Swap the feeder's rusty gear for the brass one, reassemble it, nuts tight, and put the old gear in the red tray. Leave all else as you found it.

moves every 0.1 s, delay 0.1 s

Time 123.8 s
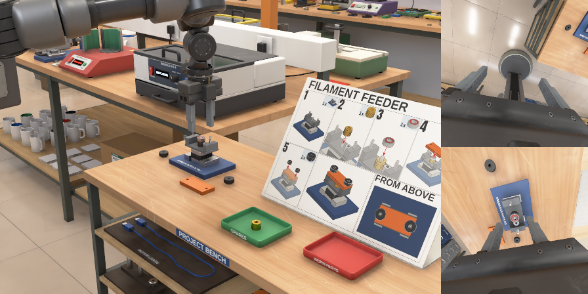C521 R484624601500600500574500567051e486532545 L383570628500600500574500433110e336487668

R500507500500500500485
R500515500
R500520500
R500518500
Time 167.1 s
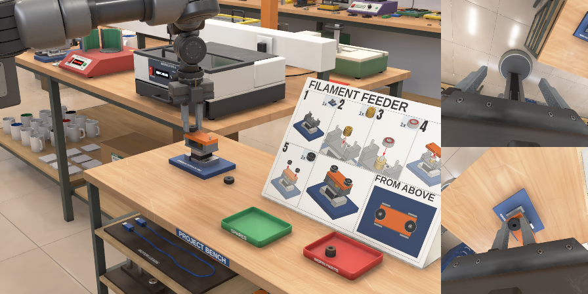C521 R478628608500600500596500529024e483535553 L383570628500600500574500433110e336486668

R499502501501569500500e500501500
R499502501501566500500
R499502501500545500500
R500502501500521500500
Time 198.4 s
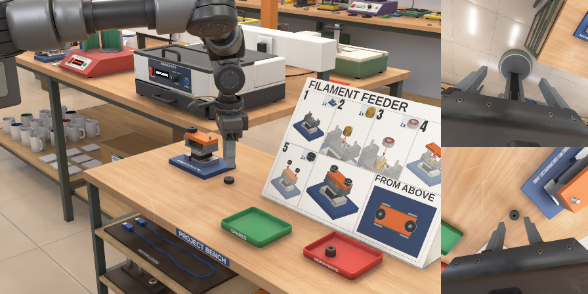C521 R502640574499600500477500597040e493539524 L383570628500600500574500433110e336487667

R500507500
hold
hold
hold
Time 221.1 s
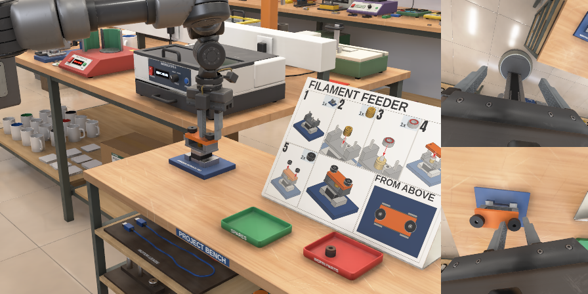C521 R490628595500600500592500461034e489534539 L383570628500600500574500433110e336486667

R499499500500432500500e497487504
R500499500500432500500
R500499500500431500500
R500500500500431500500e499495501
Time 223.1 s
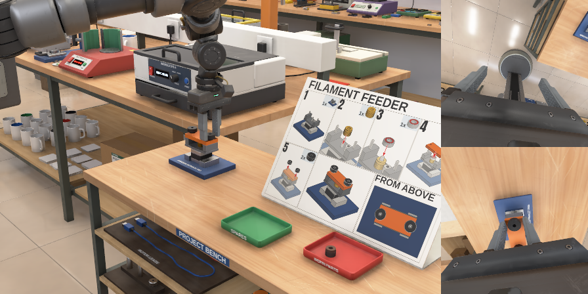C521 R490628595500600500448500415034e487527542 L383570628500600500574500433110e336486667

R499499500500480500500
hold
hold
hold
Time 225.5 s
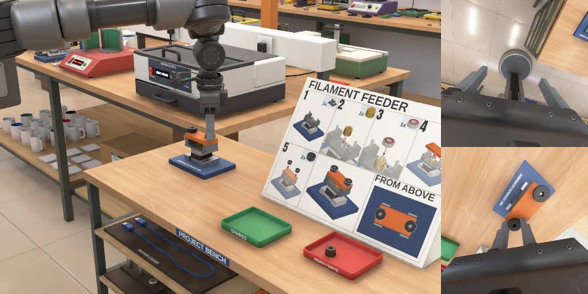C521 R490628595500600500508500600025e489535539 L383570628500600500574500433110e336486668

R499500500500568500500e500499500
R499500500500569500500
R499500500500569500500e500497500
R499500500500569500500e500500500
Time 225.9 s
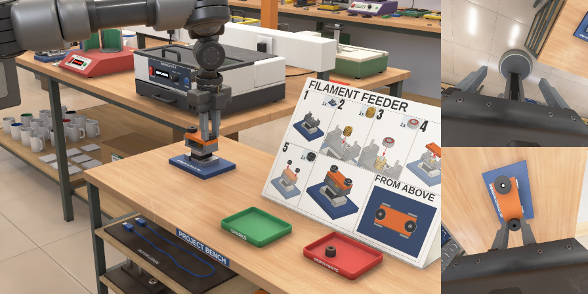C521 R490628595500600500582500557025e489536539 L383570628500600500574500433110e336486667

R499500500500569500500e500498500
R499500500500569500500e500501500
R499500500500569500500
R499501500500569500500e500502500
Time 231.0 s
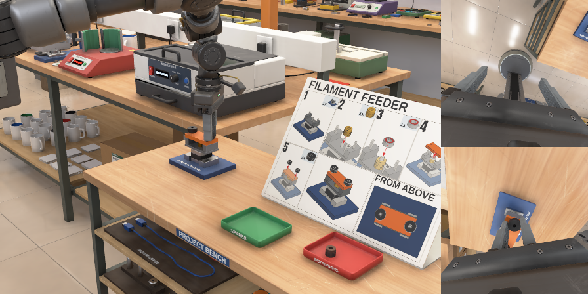C521 R490628595500600500465500406024e487527542 L383570628500600500574500433110e336486667

R500500500500561500500
R500500500500563500500
R500500499500563500500
R500500499500562500500
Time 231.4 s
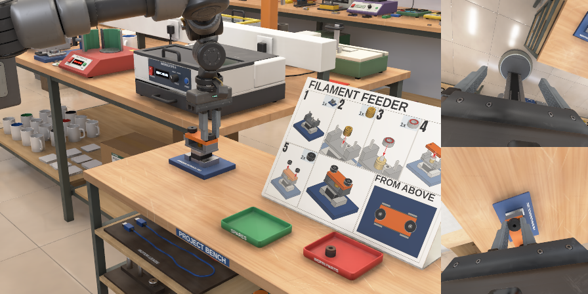C521 R490629595500600500414500449024e488531540 L383570628500600500574500433110e336486667

R500500499500563500500
R499500499500563500500e502508496
R499500500500564500500
R499500500500563500500e500502500
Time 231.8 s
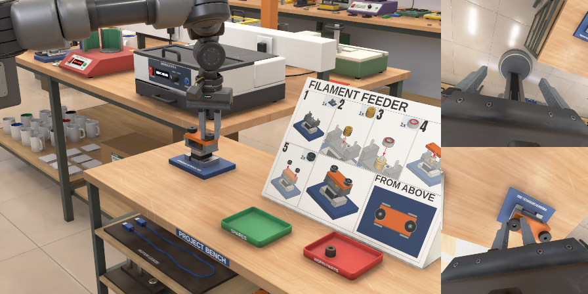C521 R490629595500600500404500527024e489535539 L383570628500600500574500433110e336486667

R499500500500563500500
R499500500500563500500e500498500
R499500500500563500500e500498500
R499500500500562500500
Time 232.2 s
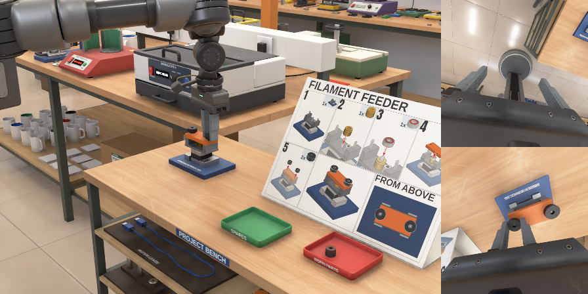C521 R490629595500600500455500589024e489536538 L383570628500600500574500433110e336486667

R499500500500563500500e500501500
R499500500500563500500e500501500
R499500500500563500500e500498500
R499500500500559500500e500497500
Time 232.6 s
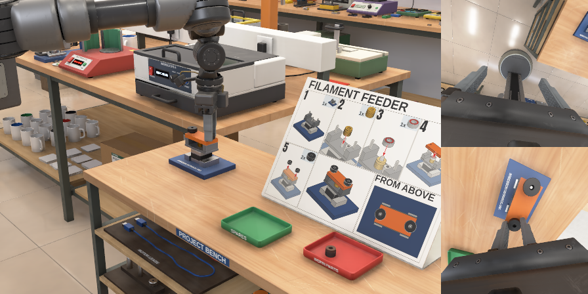C521 R490629595500600500533500594024e489536539 L383570628500600500574500433110e336487667

R499500500500552500500
R499500500500546500500
R499500500500544500500e500501500
R499500500500544500500
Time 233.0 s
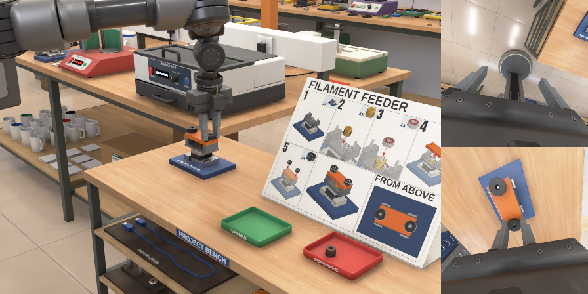C521 R490629595500600500590500545024e489536539 L383570628500600500574500433110e336486667

R499500500500543500500e500500500
R500500500500543500500
R500500499500543501500e500497500
R499500499500544501500
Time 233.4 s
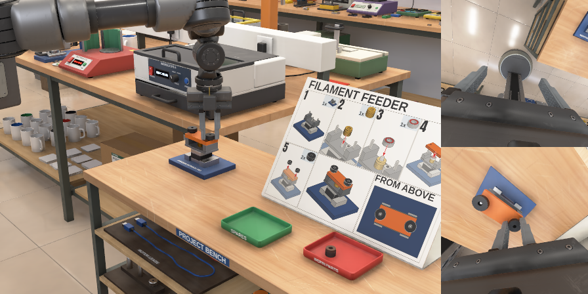C521 R490629595500600500600500498023e489537539 L383570628500600500574500433110e336486667

R499500499500545500500
R499500499500545500500e500505499
R500500500500546500500
R500500500500537500500
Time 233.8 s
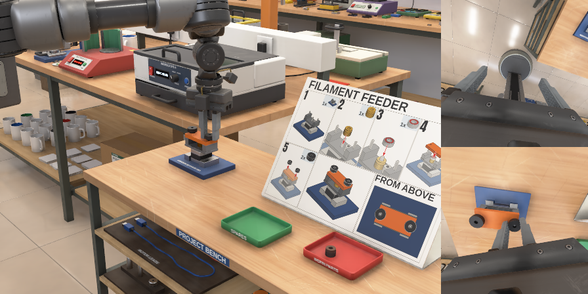C521 R490629595500600500581500441025e489537538 L383570628500600500574500433110e336487667

R500500500500522500500
R500500500500509500500
hold
hold
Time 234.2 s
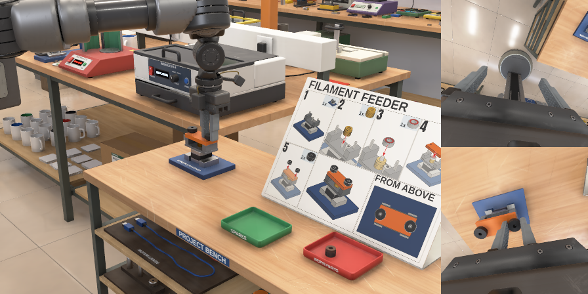C521 R490629595500600500563500422025e489538538 L383570628500600500574500433110e336486667

R500500500501501500525
hold
hold
hold
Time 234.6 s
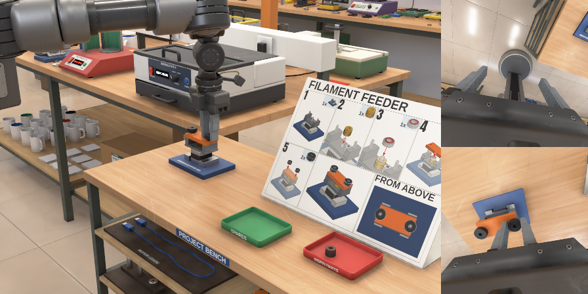C521 R490629595500600500562500422033e489538538 L383570628500600500574500433110e336486667

hold
hold
R500498500
R500493500500497500500e499489501
R500485500500493500500e498481502
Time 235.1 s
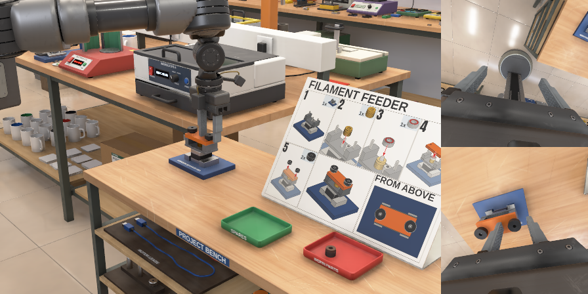C521 R490629595500600501562500421050e490538537 L383570628500600500574500433110e336486667

R499474500500488500500e498473499
R497465498500483500500e497467497
R490459491500477500500e497462490
R482460483499474500500e498464483
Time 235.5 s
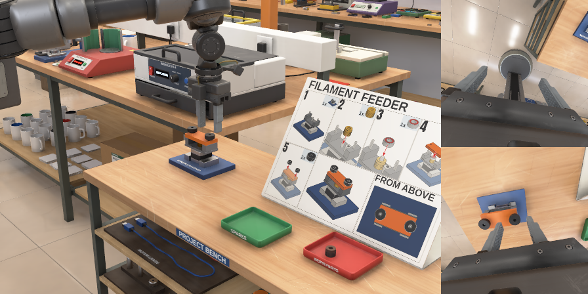C521 R490620595500600501572501431050e489529537 L383570628500600500574500433110e336486667

R473467474499473500500e500472476
R468476470499474500500e501479474
R467484470500477500500e499478476
R471488473500481500500e497479481
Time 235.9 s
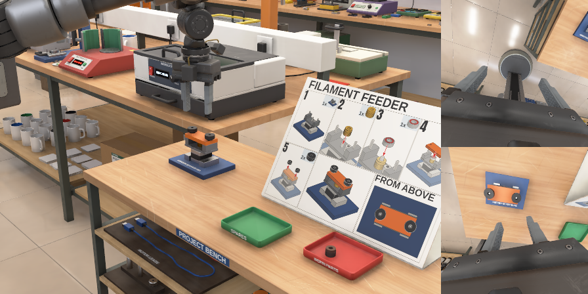C521 R481608586500600500591500459050e489518529 L383570628500600500574500433110e336486668

R478492480499486501500
R485495487499491501500
R492497494500495501500
hold
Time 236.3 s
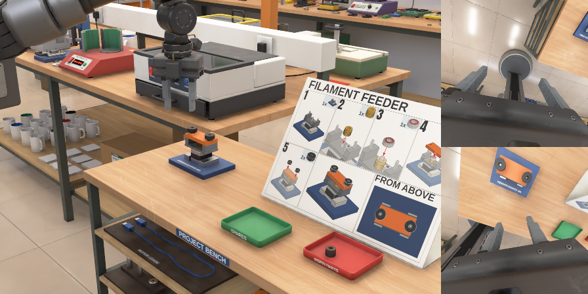C521 R472604578500600500598500478050e488512524 L383570628500600500574500433110e336486667

hold
hold
hold
hold
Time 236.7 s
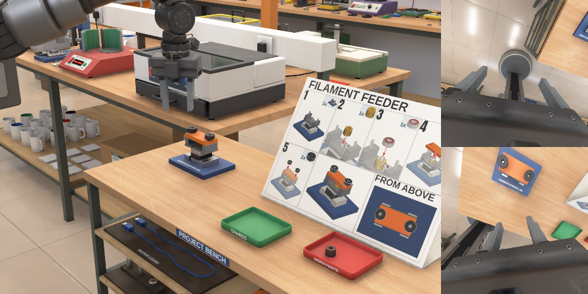C521 R472604578500600501598500480050e488512523 L383570628500600500574500433110e336486667

hold
hold
hold
hold
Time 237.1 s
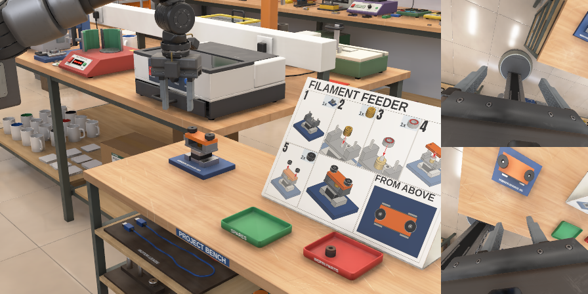C521 R472604578500600501598500480050e488512523 L383570628500600500574500433110e336486667

R500500500
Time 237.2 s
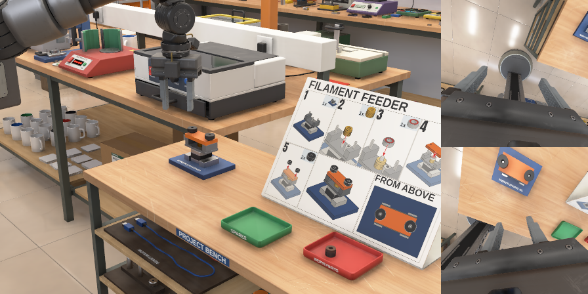C521 R472604578500600501598500480050e488512523 L383570628500600500574500433110e336486667

done
